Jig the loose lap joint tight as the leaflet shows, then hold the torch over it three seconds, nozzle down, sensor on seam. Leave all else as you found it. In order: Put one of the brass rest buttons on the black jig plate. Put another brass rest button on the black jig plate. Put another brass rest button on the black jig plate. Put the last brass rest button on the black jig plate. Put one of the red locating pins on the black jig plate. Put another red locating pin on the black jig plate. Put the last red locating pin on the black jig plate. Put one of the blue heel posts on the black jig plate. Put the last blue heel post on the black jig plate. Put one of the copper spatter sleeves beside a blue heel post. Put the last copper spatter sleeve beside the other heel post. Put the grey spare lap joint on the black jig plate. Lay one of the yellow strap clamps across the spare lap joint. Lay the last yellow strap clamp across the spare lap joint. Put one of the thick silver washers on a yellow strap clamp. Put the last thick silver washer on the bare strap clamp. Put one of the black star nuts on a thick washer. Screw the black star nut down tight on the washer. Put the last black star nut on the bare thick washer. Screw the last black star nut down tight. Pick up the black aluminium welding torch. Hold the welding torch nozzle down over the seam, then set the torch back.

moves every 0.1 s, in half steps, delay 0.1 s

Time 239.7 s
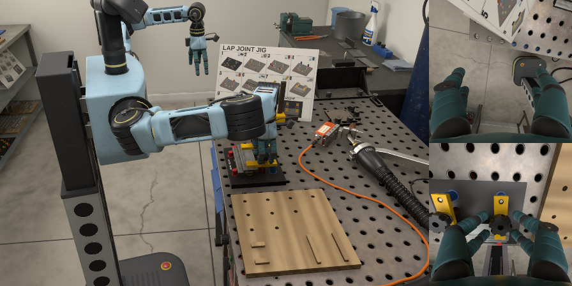C532 R536674506500600500524500403038t518473631i519527631m481526631r481473631e513602435 L479644628500600500527500404112t519566631i519434631m481434631r481566631e403599627

R500500498500352500500
R500500498500352500500e502510500
R498500498502354500500
R498498498502354500500
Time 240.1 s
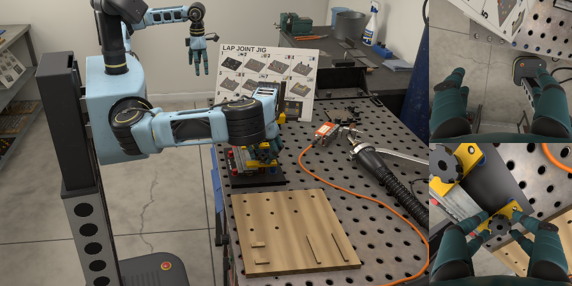C532 R537674506500600500590500457038t518473631i519527631m481526631r481473631e514604434 L479644628500600500527500404112t519566631i519434631m481434631r481566631e403599627

R498498498502354500500
R498500498500352500500e502508500
R498500498500352500500
R500500498500358500500t500507500i500494500m500495501r500506500
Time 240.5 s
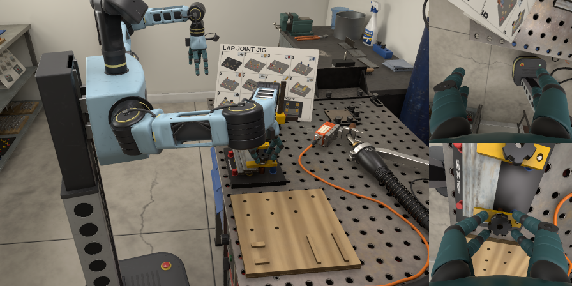C532 R536674506500600500591500541038t518473631i519527631m481526631r481473631e514606433 L479644628500600500527500404112t519566631i519434631m481434631r481566631e403599627

R500500498500392500500t500513500i500488500m500489501r500512500
R498500496500432500500i500488500m500489500r500512500
R498498496500468500500t500503499i500496499m500496499r500504499
Rt500505496i500492496m500493496r500508496
